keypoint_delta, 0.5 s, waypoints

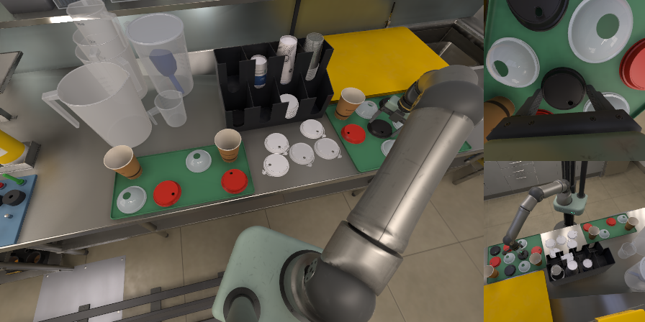R 572 647 530, -5 100 5, 71 8 -70, 87. Base. Head 20 60. Camera 672, 0 87 50, 100 0 0

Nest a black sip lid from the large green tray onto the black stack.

R488404499503499498493499504 B500500500
